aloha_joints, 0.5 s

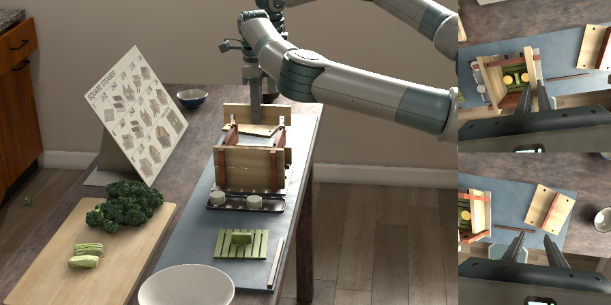R joints 115 42 -108 91 -72 89 46, 643 -287 164, 0 0 -100, 0 -100 0, 50. L joints 104 3 -93 70 103 -93 -113, 654 -68 155, 0 0 -100, -1 -100 0, 13. Torso joints 624. Base. Camera 303 1793 976, 20 -88 -44, -98 -20 -5
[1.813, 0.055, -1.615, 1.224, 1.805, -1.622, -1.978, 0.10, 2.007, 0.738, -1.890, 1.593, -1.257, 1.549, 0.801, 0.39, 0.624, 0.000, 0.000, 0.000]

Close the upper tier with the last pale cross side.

[1.789, 0.057, -1.623, 1.235, 1.785, -1.603, -1.972, 0.00, 2.007, 0.738, -1.890, 1.592, -1.257, 1.549, 0.801, 0.39, 0.624, 0.000, 0.000, 0.000]
